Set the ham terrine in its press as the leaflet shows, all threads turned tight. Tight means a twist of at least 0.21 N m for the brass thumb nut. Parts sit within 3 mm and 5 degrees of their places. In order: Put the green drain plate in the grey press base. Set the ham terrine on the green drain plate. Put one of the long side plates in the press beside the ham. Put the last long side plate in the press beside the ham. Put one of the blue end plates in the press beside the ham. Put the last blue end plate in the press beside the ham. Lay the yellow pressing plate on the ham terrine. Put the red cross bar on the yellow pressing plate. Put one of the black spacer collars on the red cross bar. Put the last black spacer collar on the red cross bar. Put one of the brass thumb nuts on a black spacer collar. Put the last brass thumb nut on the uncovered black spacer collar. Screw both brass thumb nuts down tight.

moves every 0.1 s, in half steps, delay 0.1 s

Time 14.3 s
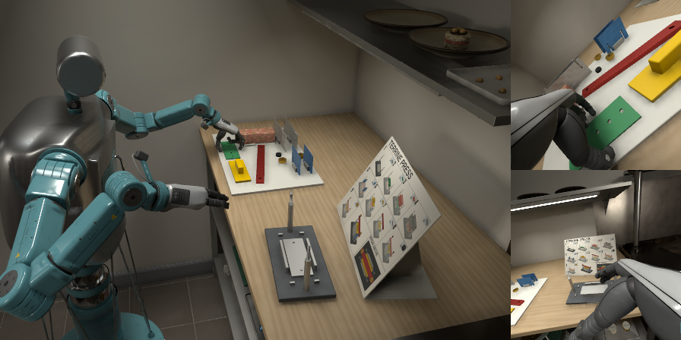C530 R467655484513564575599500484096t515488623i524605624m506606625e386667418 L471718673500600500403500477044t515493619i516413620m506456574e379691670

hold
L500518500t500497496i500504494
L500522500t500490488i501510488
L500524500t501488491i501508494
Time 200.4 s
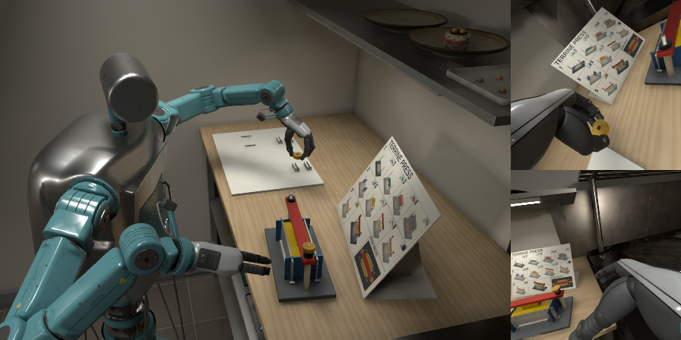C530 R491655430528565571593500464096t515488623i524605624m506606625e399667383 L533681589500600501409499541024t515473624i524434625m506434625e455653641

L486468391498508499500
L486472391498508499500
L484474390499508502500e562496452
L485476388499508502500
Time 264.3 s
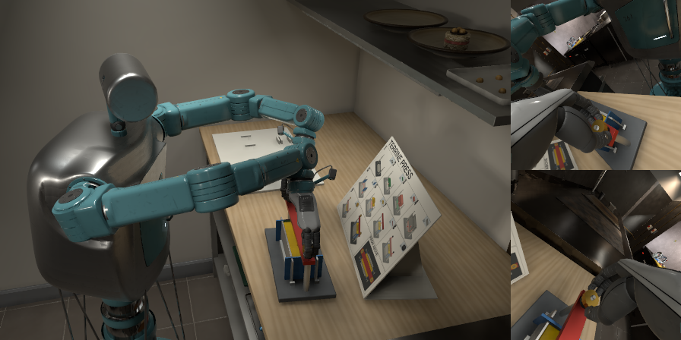C530 R532683474500600500487500401025t509526624i524566626m507567625e480629456 L525684536500600500552501585024t522472624i523433625m506432626e490645600

R500502500500440500500t506504500i500498500m499499500 L500500500503442499500t494498500i500501500m500501500
R497498501500398500500t505510499i499495499m499496499e481452419 L499498504503398499500t494491498i500504499m500504499e458488589
R498498499500394500500t503515497i499493498m500493498 L499500502500392500500t497487497i500507499m500507498
R498500499500428500500t499517495i498491497m500492497 L500500500498428499500t502485496i499508498m500509497
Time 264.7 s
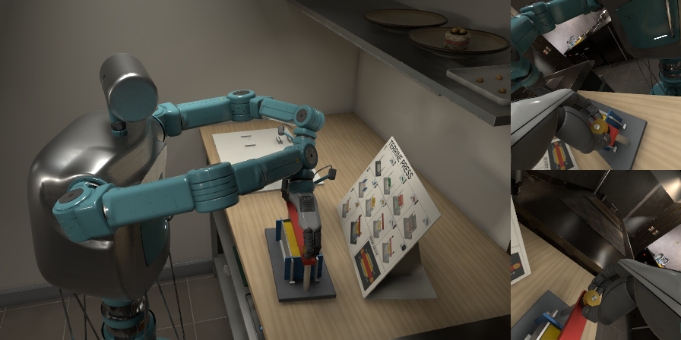C530 R532683474500600500528500404025t515526625i524566626m506567625e477622443 L525684537500600501514499599025t515472624i524432625m506431626e484643614

Rt497516496 L501498498498472499500t506485496
Rt495516496i499491498m500494498 Lt508486496i498506498
R502500501500500500500t494515496 Lt507484496
Rt494518494i499490497m500493497 Lt506482494i498507498m499510496
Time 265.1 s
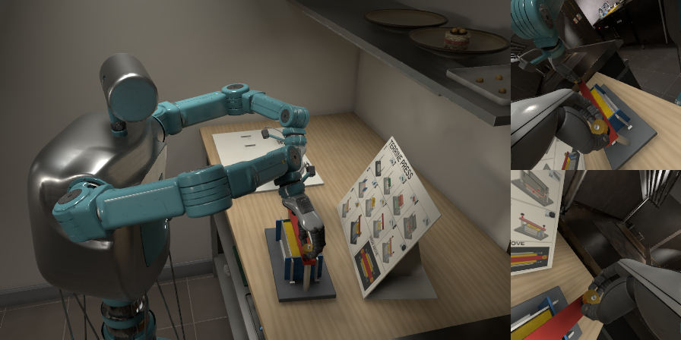C530 R532683474500600500548500412024t517527625i524566626m506566625e476621440 L525684536500600500493500600024t517472624i524434625m507432626e482642616

Rt495528489i498485495m500488495 Lt506472490i498512497m499515494
R501500498t497534486i497482494m500485494 Lt506466485i498516495m499518492
Rt497534486
Rt496534486 Lt506466485i498516495
Lm499518492
R501500498500500500500
R501500498500512500500t495534485 L500500500500512500500
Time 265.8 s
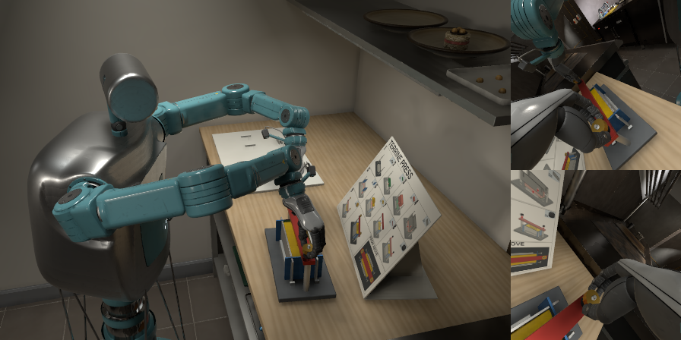C530 R532683474500600500547500412023t515528625i524565625m506565625e476621440 L525684536500600500493500600022t520471624i524434625m506433625e482642616

R501500498500526500500 L500500500500528500500
R501500498500534500500 L500500500500536500500
R499500497500536500500 L500500500500536500500e514500476
R496500499499534502500 L500498500500532500500t502468486i497518494
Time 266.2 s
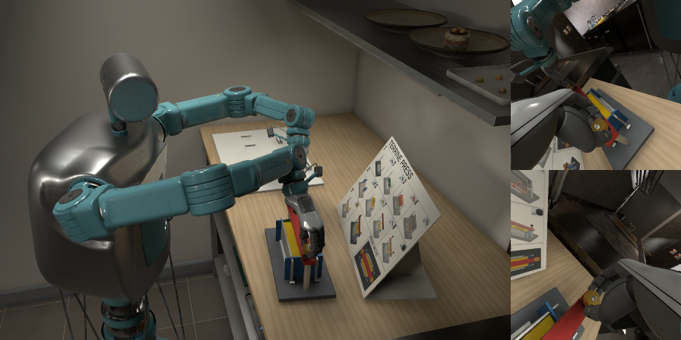C530 R533684474501600500529500404022t510528624i524564625m506566625e478623445 L525684536500600500513500599021t524470624i524433625m506434625e485644612

R496500499499530502500t501534486i498486495m500484493 L498498499503530499500
R494498498500526500500 L497498501503526499500t498469487
R494498498500524500500 L497498501500524500500
R494498498500524500500e503504519 L497498501500524500500
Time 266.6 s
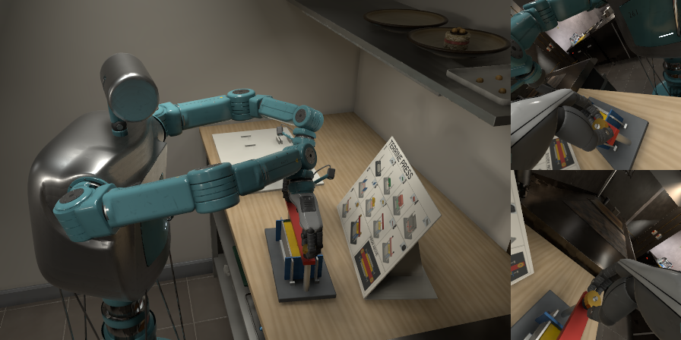C530 R533684474501600500508500400021t504529623i525562625m508567625e479625450 L525684536500600501534500594019t527468623i523433625m505435624e488644607

R494498500499524502500t508532488 L497498501500524500500
R494498500501522503500 L497498501500522500500t493471488m500514494
R492498499502520501500t511532488 L497498503500518500500
R491498501500514500500 L495498502503512499500
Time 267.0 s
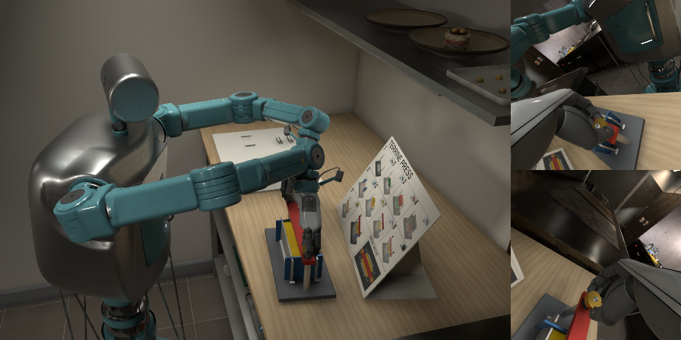C530 R533684474500600500492500400019t501529622i525561624m508567625e479627454 L525684536500600500549500587017t529467623i523433625m505436624e489645603

R491498501t513532488 Lt490472488
hold
Rt515532488m497482492 L497498501500500500500
Lt488472488
Rt513526492i497491497m498485494 Lt493477491i499515495m501511495
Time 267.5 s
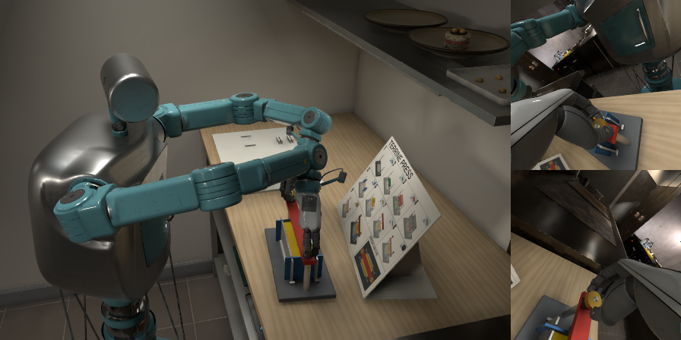C530 R533684474501600500488500401019t502529622i525561625m508567625e479627454 L525684536500600500552500586017t529467623i523433625m504436624e490645602

R491498501501498503500t505510498i499496499m500494498 L497498501500498500500t496491498i500506499m501504499
R493498501501494503500t499500500i500501500m501500500 L497498501500494500500t500501500i500499500m500499500
R493498501502488501500t499499500i500501500m500501500 L497498503501488498500
R493498501500484500500t499499500i499502500m500502500 L497498503501484498500t499501500i499498500m500498500
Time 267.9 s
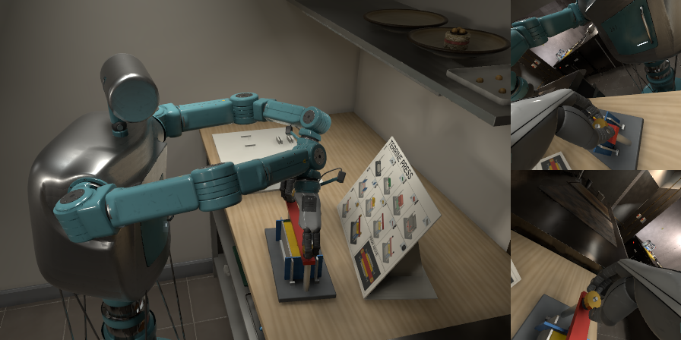C530 R533683474500600500493500400024t501527623i526564625m509568626e479627453 L525684536500600500547500588021t530469623i523432625m504434625e489645604

R496500500500478500500t500498500m500502500 L497498501500478500500t500501500i499498500m500498500e493492519
R499500502500472500500t502494500i499504500m500505500 L500500500500472500500t498506500i500495500m500496500
R499500502500462500500t507492501i499508500m499506500 L500500500500462500500t493510501i501495500m501492500
R500500500500452500500t513505502i499501500m498496500e489478463 L500500500500450500500t486500501i501503500m503500501
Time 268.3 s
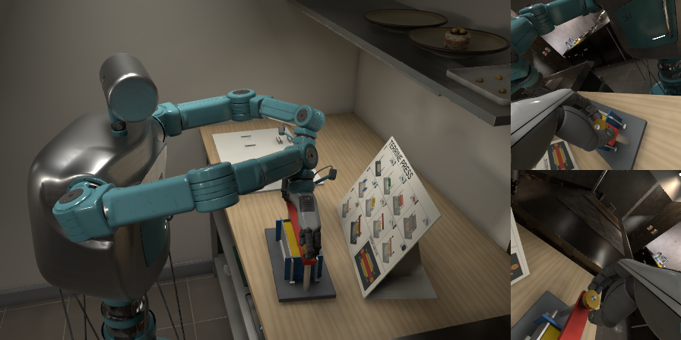C530 R532683474500600500514500401034t504522623i525569625m508573626e478624448 L525684536500600501528499596031t527474624i523427626m504429625e487644609

R501500498500444500500t511507501i499500500 L500500500500444500500m502503501
R500500500500444500500t507507500i499500500 L498500499498444499500i500506500
R500500500500464500500t503502500m499494500 L498500499498464499500t498500500i500501500m500506500
R501500498502486501500t501513497i500495499m499494498 L500500500500486500500t500494498i500503499m500504498
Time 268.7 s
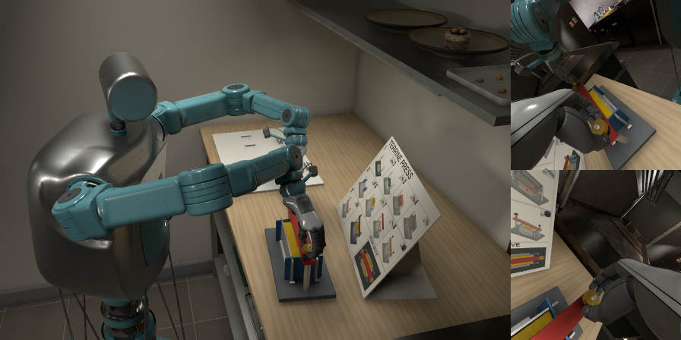C530 R532683474500600500548499412028t515526625i523570625m506567626e476621440 L525684536501600500492500600027t515474625i524432626m506431626e482642616

Rt501526492i499488497m499489495 Lt503480494i499509498m500509496
R502500501500502500500t503537484i498483495m500484492 Lt503473491i499512497m499512495
Rt502535485 Lt503475492
Rt502535485m500484493 L500500500500502500500
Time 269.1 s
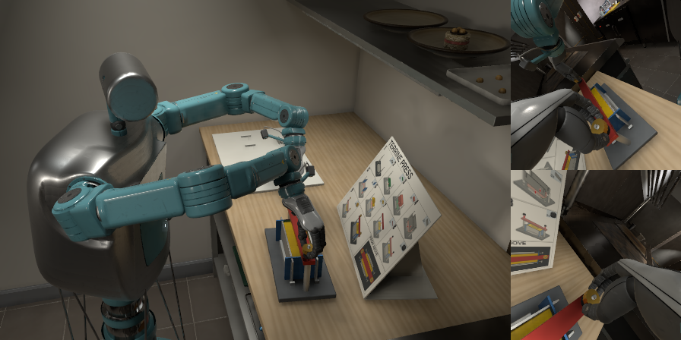C530 R532684474500600500549500413023t516528624i524566625m506566625e476621439 L525684537500600501491499600023t516471624i524433625m506432625e482642616

Ri498485495 L501500498
R503498497500502500500t501534485 Li498512496
hold
R503498499500504500500 L500500500500504500500
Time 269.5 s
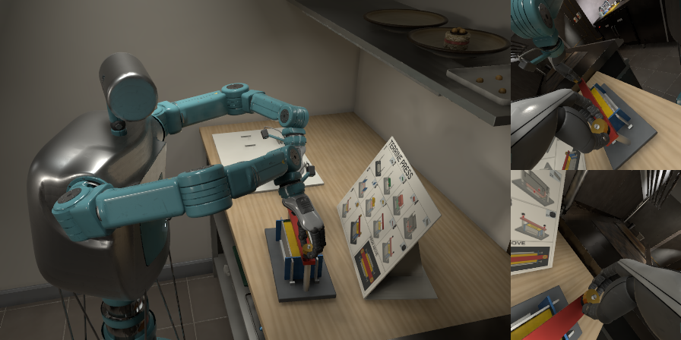C530 R532684474500600500548500412023t515528624i524566625m506566625e476621440 L525684537500600501492499600023t516471624i524433625m506433625e482642616

R503498499500514500500 L500500500499516502500
R501498498500528500500 L500500500499528502500
R501498498500536500500 L500500500500534500500t502472490i498513496m500513495
R501498498498538499500 L498500499500536500500t502469487i497516495m500514494e517500474
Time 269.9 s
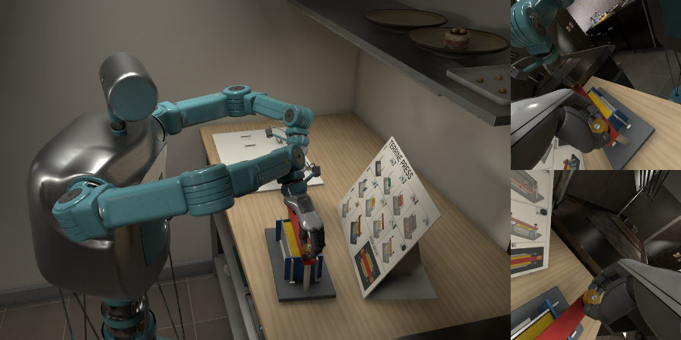C530 R532684474500600500533500406023t512529624i524565624m507567625e477622444 L525684537500600500509500600023t519471624i524433625m505433625e484644613

R499498497498536499500e503504529 L498500499500536500500t500467485i497518494m500515493
R499498497500532500500 L498498499500532500500t499467486
R497498497500528500500 L499498497500528500500t497468486
R497498497500526500500t510533486i497487496m498482492 L499498497500524500500
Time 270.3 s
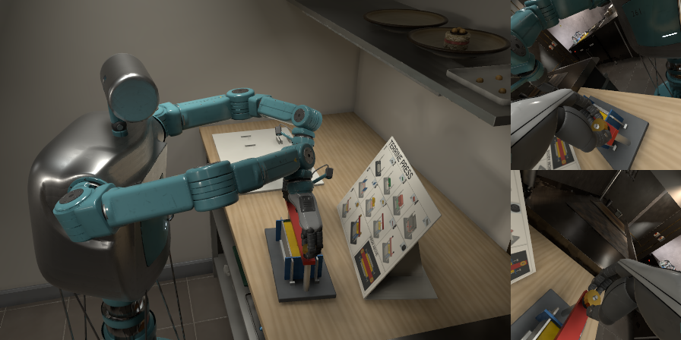C530 R533684474500600500511500401021t507529623i524564624m507567625e478624449 L525684537500600500532500595021t522470624i523433625m505434625e487644608

R497498497500526500500 L498498499500524500500
R495498496500526500500t513533486 L498498499500524500500t494469486m501514494
R494498498500526500500t515533487m499481492 L498498499500524500500
R494498498499522502500 L498498499501520498500t491470486
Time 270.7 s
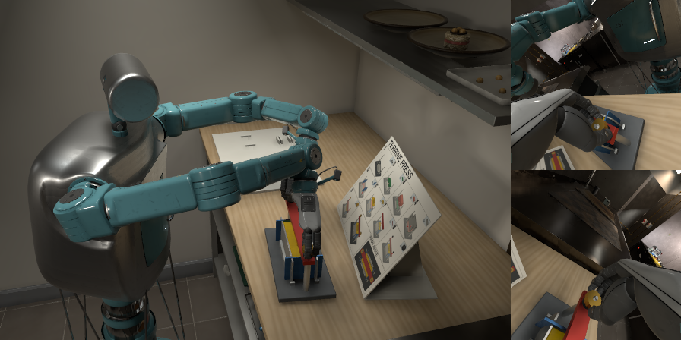C530 R533684474501600500494500400021t504530623i524564624m506567625e479626453 L525684536500600500547500588020t525469624i523433625m505434624e489645604

R494498498499516502500t517533486 L498498499503514499500
Lt489470487
Rt516534486i497485495m501486494 L501498498500502500500
Lt490469486i499513495m500515494
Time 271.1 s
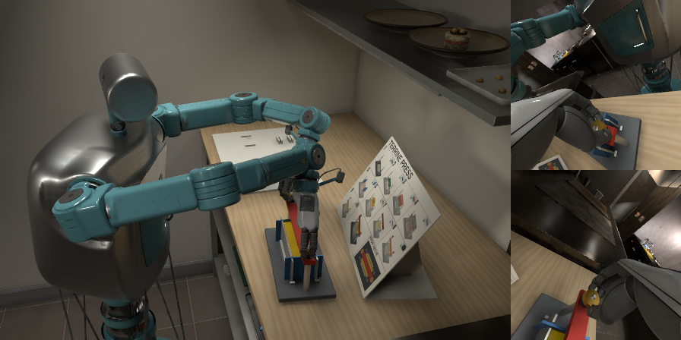C530 R532684474500600500488500401020t508530623i524566625m505564625e479627454 L524684537500600501552500585019t522469624i523437624m506433624e489645603

Lt495475490i499510497m500513495
L506498496500496500500t497490497i499503499m500505498
L506498496500492500500t500501500i499499500m499500500
Rt516534486i497483494 L505500498501486498500t500501500i499498500m500499500
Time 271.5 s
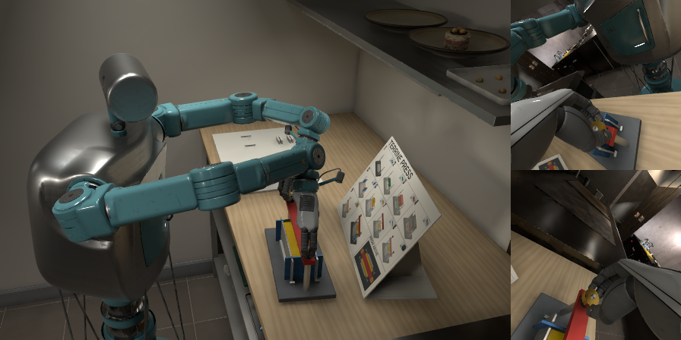C530 R531684474500600500488500401020t508530623i524566625m507564625e479627454 L524684537499600501550500586021t523471624i523436624m506432625e489645603

L505500498499482497500t500501500i500498500m500498500
L504500500500478500500t499501500i500498500m500498500
L504500500500472500500t498505500i500495500m500495500e488492523
Rt517534485 L503500499500460500500t494508500i500492501m500494500
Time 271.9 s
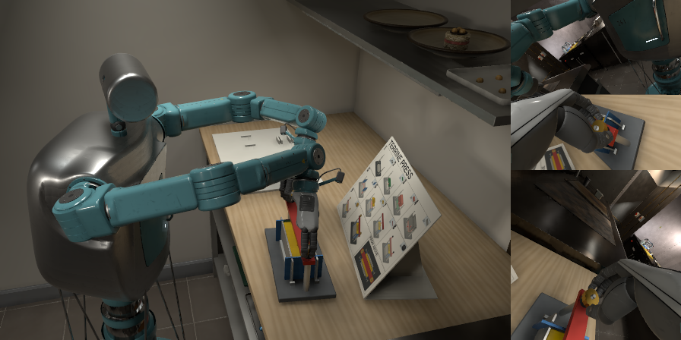C530 R531684474499600500488500401020t509530624i524566625m507564625e479627454 L525684536500600501536499593028t523474624i523432624m506429625e488644607

L502500501500450500500t491502500i501499501m500502500
L502502501500444500500t494500500i501503500
L502502501498444499500t497500500i500505500
L500500500498462499500i500505500m500504500e483486526
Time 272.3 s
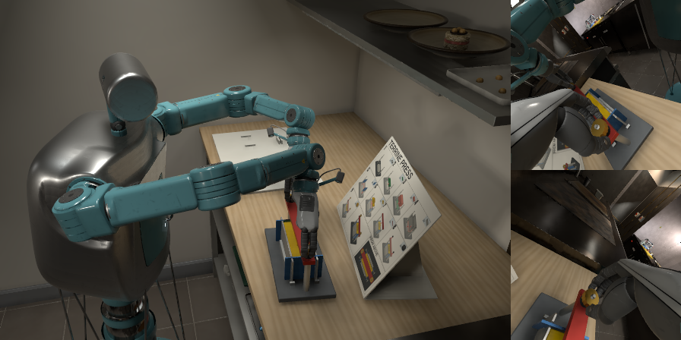C530 R531684474499600500489500401020t509530624i524566625m507564625e479627454 L525684536500600501498499600031t515477624i524431625m506430625e483643615

Rt518534485 Li500504500m500504500
Lt500495499i500502499m500502499
L502502501t502482496i499507498m500507497
L502502501500502500500t503471491i498513496m500513495
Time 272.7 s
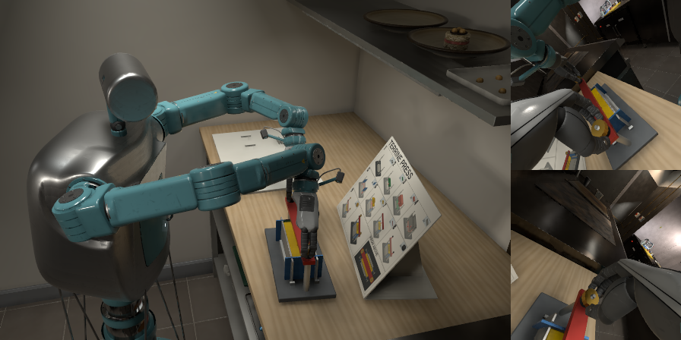C530 R531684474499600500489500401021t510529624i525566625m507564625e479627454 L525684536500600501491500600025t515473623i524433625m506432625e482641616

Lt503470489i497516495m499515494
Rt518535485i496482494 Lt503470488i497517494m499517493
Lt503470488
L502500501500502500500m500516494
Rt519535484i497482493 L502500501500504500500
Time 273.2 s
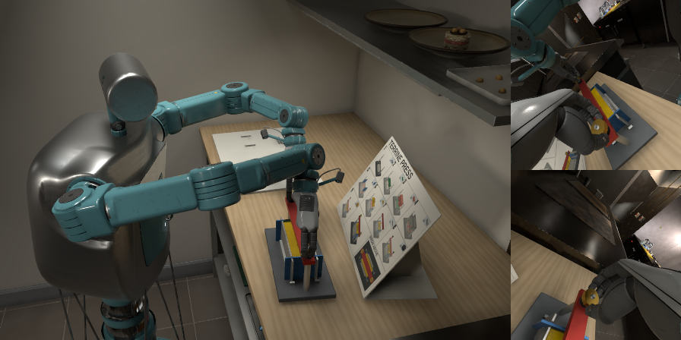C530 R531684474499600500489500401021t510529624i524566625m507564625e479627454 L525684536501600500492500600023t516471624i524434625m505433624e482641616

L503500499499514502500
L503500499499528502500
L502500501500536500500
L500500500500538500500t500470488
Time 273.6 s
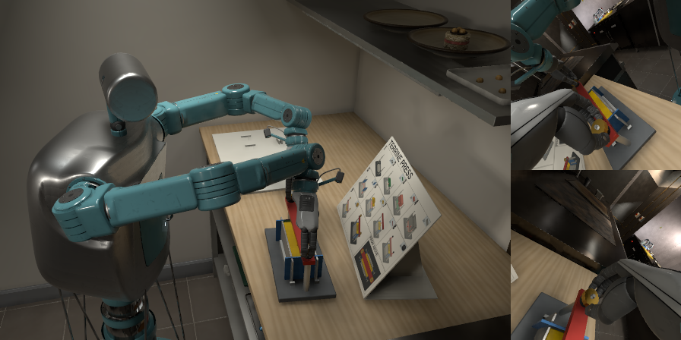C530 R531684474499600500489500401021t510529624i524566625m507564625e479627454 L525684536500600500506500600023t518472624i523434625m505434625e484643613

L500500500502534501500
L502500501502530501500t497470488m500514494
Rt520535484i497481493 L502500501500528500500
L502500501500526500500
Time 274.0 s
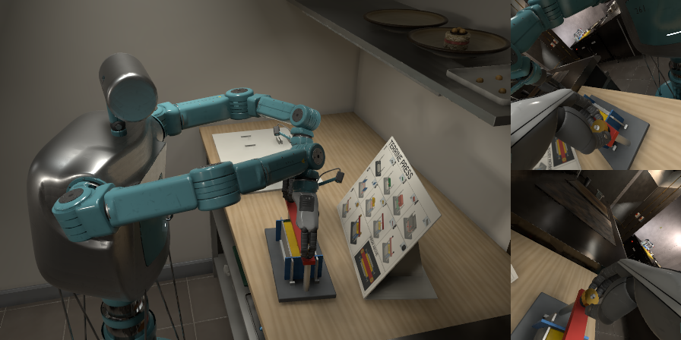C530 R531684474499600500489500401021t510529624i524566625m507564625e479627454 L525684536500600501529499596021t521471624i523435625m505434625e487644608

L503500499500524500500t494471488i498516495
L503500499500524500500
L502500501500524500500t491471488e512494477
L502500501500522500500
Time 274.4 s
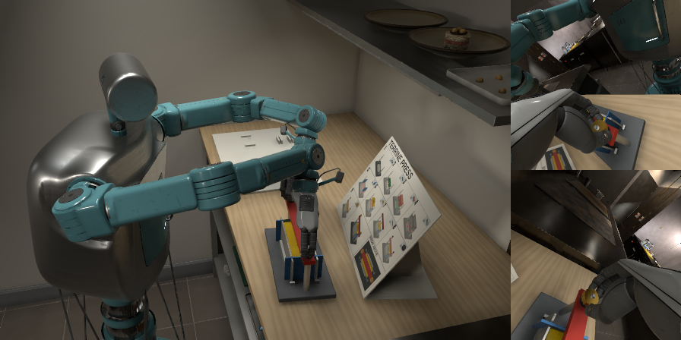C530 R531684474499600500489500401021t511529624i524567625m507564625e479627454 L525684536500600500545500589020t523470623i523435625m504434624e489644604

hold
L503500499502506501500t488471488
hold
Lt487471487m502515494
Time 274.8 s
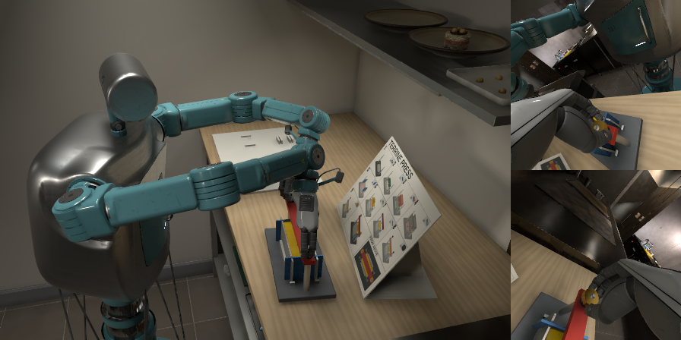C530 R531684474499600500489500401021t511529624i524567625m507564625e479627454 L525684536500600501551499586021t522470624i523435625m504434625e489644602

Lt492476491i499513496m501512495
L502502501500498500500t496490498i500505499m500505499
L500502500500494500500t504499500i499500500m499500500
L500502500500490500500t504500500i499499500m500499500
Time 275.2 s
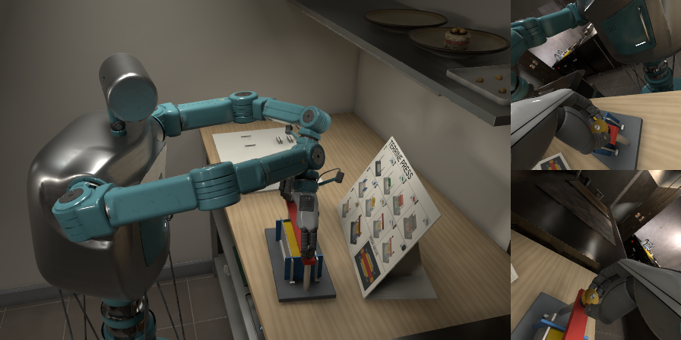C530 R531684474499600500489500401021t511529624i524567625m507564625e479627454 L525684536500600501550499587023t519472624i524434625m504434625e489644603

L500502500500486500500t503500500i499499500m500498500
L500502500500480500500t502501499i500498499m500497499
L502502501500472500500t500505500i500495500m500495500
L502502501499462502500t496507500i500494500m501494500
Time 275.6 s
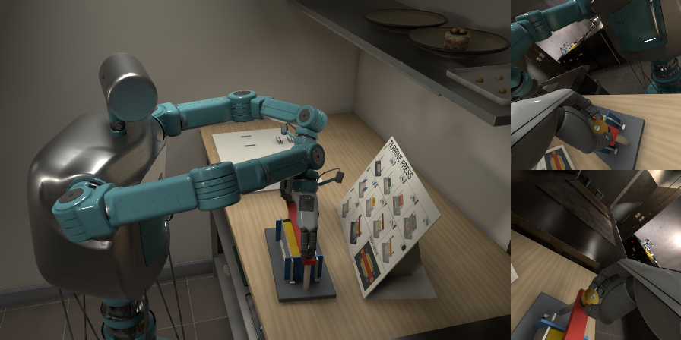C530 R531684474499600500489500401021t511529624i524567625m507564625e479627454 L525684536500600501538499592028t522474624i523432625m504431625e487644607

L502502501500450500500t493499501i500501501m502501501e480490539
L502500501500444500500t494495500
L502500501498444499500i500505500m501504500
L503500499498462499500t499494500i500506500m501505500
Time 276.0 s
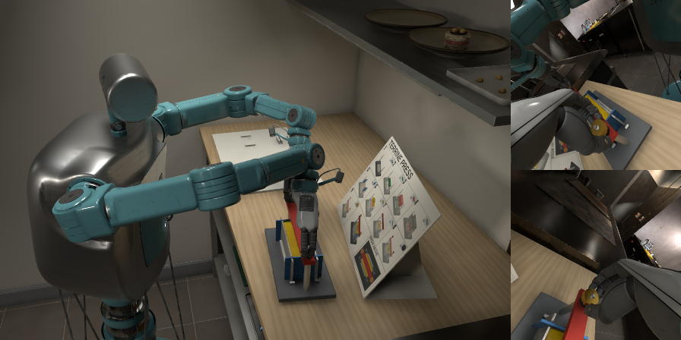C530 R531684474499600500489500401021t511529624i524567625m507564625e479627454 L525684536500600501503499600029t516475625i523431626m506430626e483642615

Lt500498500i500506500m500501500
Lt501490497i500505498m500506498
Ri497480493m498487495 Lt503476492i499510496m499511495
L502502501500502500500t503473490i498512496m499513495
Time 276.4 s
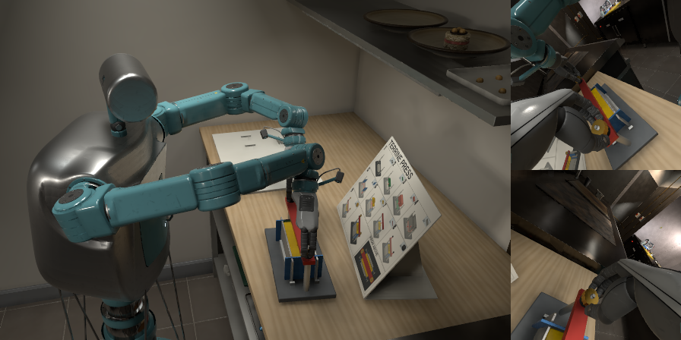C530 R531684474499600500489500401021t511529624i524567625m507564625e479627454 L525684536500600501491499600025t515473624i524434625m506432625e482642616

Lt502477492i498511497m500511496
Lt502476492i498512497m500512496
Rm501489495 L503500499499502502500i498513496
Lt502475491m500513495
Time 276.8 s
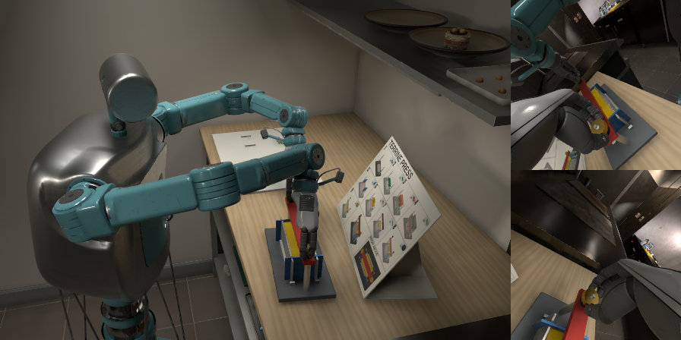C530 R531684474499600500489500401021t511529624i524567625m505563625e479627454 L525684536500600500492500600023t516471624i524434625m506432625e482642616

L503500499500502500500t502474491i498514496
L503500499500514500500t503473490
L503500499500528500500t503470488i498515495m499515494
L500500500500536500500t503467486i497517494m499516493e513500479
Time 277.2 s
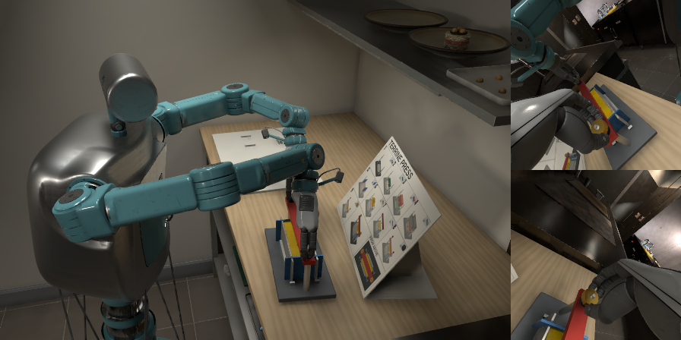C530 R531684474499600500489500401021t512529624i524567625m506563625e479627454 L525684536500600500499500600023t517472624i524434625m507433625e483643615

L500500500502538501500t501467486
L500500500502536501500m500515494
L500500500500532500500t498468486i498518494
L503500499500526500500
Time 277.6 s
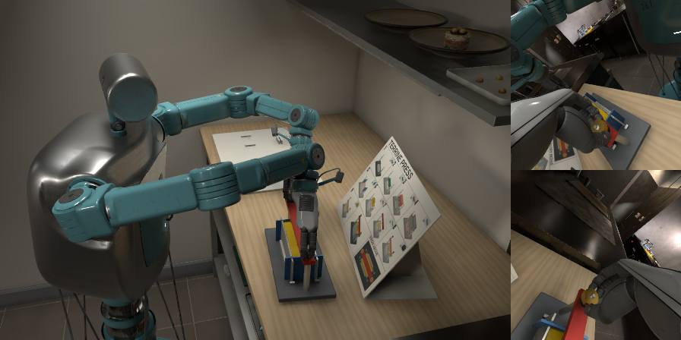C530 R531684474499600500489500401021t512529624i524567625m506563625e479627454 L525684536500600500525499597021t520470624i523434625m506434625e486643610

L503500499500524500500
L503500499502524501500t495469487
L503500499502524501500
L502500501500524500500
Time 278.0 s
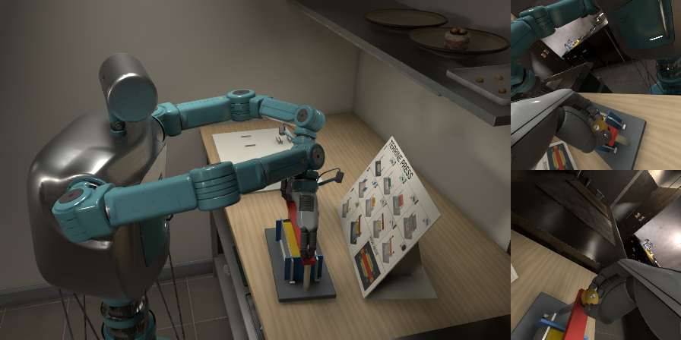C530 R531684474499600500489500401021t512529624i524567625m506563625e479627454 L525684536500600501541499591021t523470624i523435625m505434625e488644605

L502500501500522500500t491469486
hold
L503500499500506500500
Rt519535484i496479492 Lt490470487i499513496
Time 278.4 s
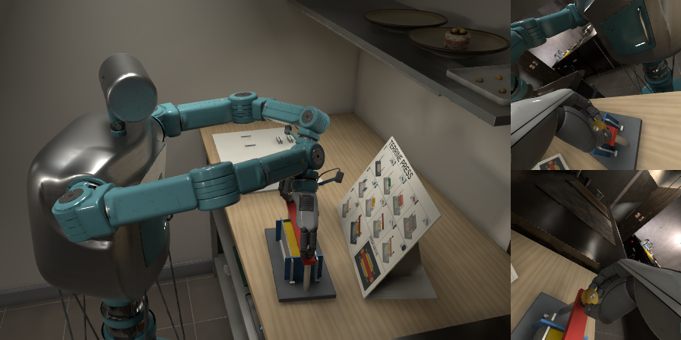C530 R531684474499600500489500401021t512529624i524567625m506563625e479627454 L524684537500600501552500586019t521469624i523437624m506433625e489645603

L508500497500500500500
Lt495476491i499509497m500513495
L508500497500496500500t496491497i499503499m500505498
Ri499480493m499490496 L508500497500492500500t500501500i499499500m500499500
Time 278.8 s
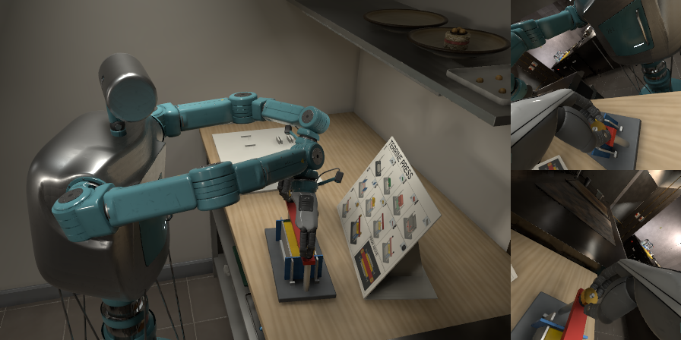C530 R531684474499600500489500401021t514529624i521567625m506562624e479627454 L524684537500600500552500585018t521469624i524438624m506433625e489645603

L508500497501486498500t500501500i499498500
L508500497501482498500t500501500i499498500m500499500
L507500499500478500500t499501500i499498500m500498500e493492517
Rt516535484m500493497 L506502500500472500500t498505500i500496500m500495500
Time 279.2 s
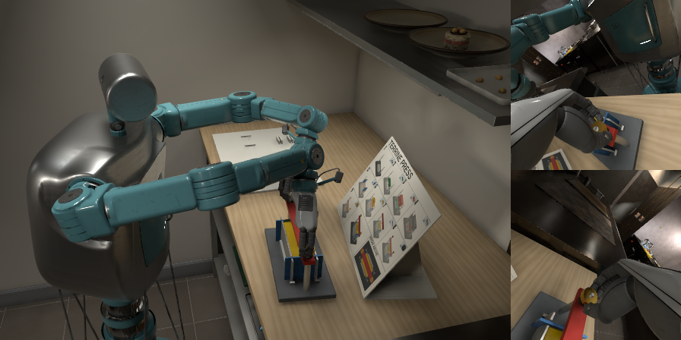C530 R530684474499600500489500401020t514529624i521567625m505561624e479627454 L524684536500600501543499590025t522473624i523434625m506431625e488644606

L504502500500460500500t495508500i500493500m500494500
L503502499500450500500t493500500i501497500m501503500
L503502499500444500500t495496500i500498500
L504502500500444500500i500499500e476484538
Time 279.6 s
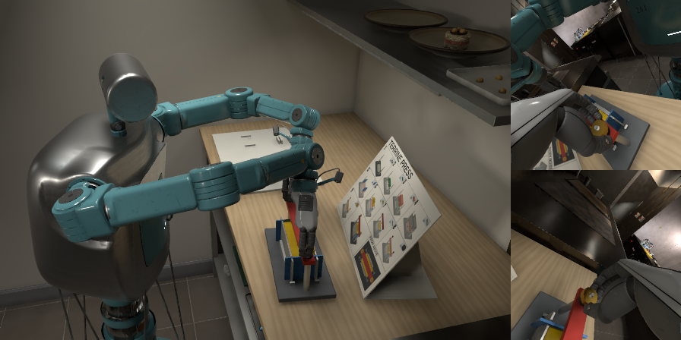C530 R531684474499600500489500401020t514530624i521568625m505561624e479627454 L524684536500600501513499599032t516476624i524429625m506429625e484643613

L504502501497462501500t499496500m500505500
Rt515534484 L502502501t500496499i500502500m499503499
L503502499500498500500t502483495i499509498m499509496
Lt504472490i499515497m499515494
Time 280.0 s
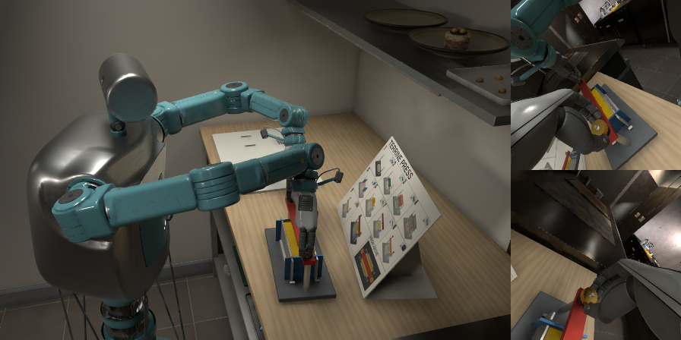C530 R531684474499600500489500401020t514530624i521568625m505561624e479627454 L524684536500600500491500600027t515473624i523429625m506431626e482641617

Lt504469487i499514496m499517492
L504502500500502500500t504469488m499518493
Rt514534485i499479492 Lt504469487i498513496
L503500499t503469487m500518493
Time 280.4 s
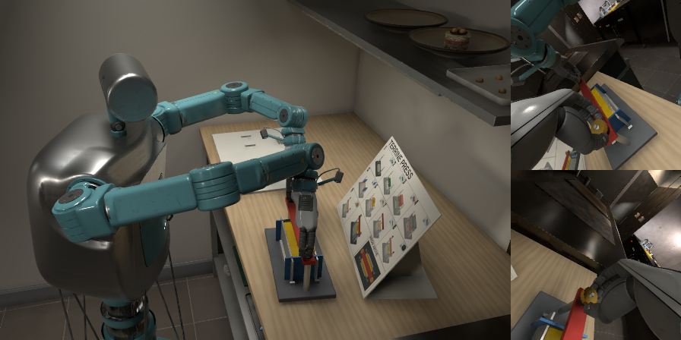C530 R530684474499600500489500401020t514530624i521568625m505561624e479627454 L524684537501600500492500600023t516471624i524433624m505432625e482641616

hold
L503502499499504502500
L503502499499516502500
Rt513533485 L503502499500528500500
L501500498502534501500
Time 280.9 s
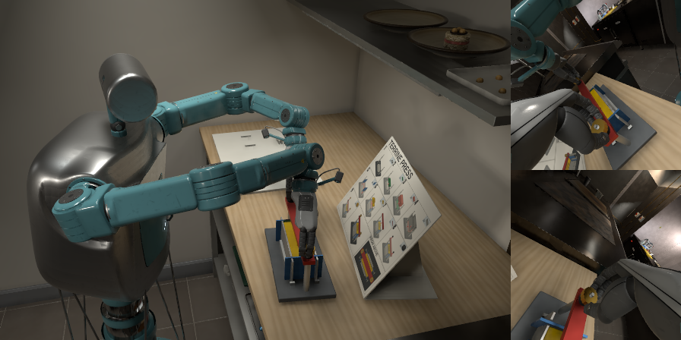C530 R531684474499600500489500401020t513530624i521568625m505561624e479627454 L525684537500600500499500600022t517471624i524433624m505433625e483642615

L501500498502538501500
L501502498500536500500
L503502499500532500500t498469487
L503502499499528502500e512496477
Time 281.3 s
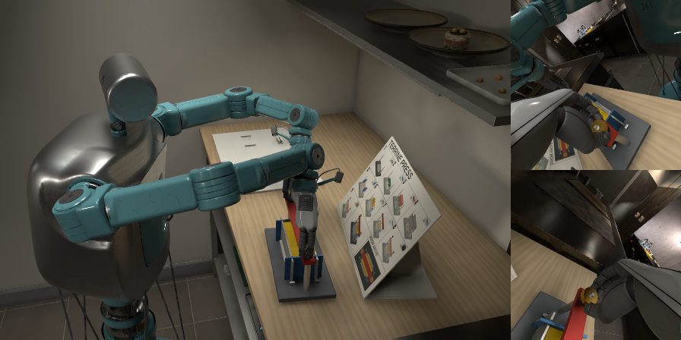C530 R531684474499600500488500401020t513530624i521568625m505561624e479627454 L525684537501600500524500597021t520470624i523434624m505434625e486644609

L503502499501526503500
L503502499502524501500t494470487
Rt512533485m501494498 L503500499500524500500
L503500499500524500500
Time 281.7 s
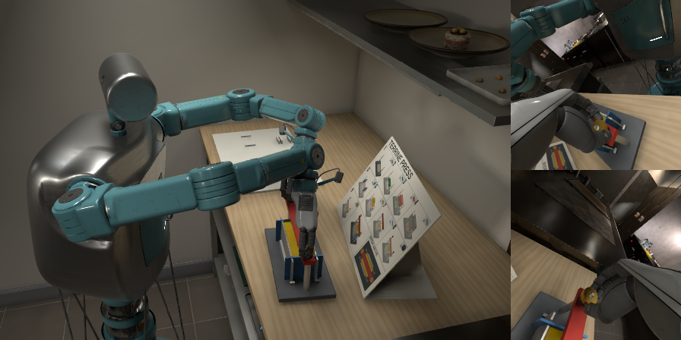C530 R531684474499600500488500401020t513530624i521568625m505561624e479627454 L524684537500600501541500591020t522470623i523434624m505434625e488643605

L503502499500520500500t491471487
L503500499500514500500
Lt489471487
hold
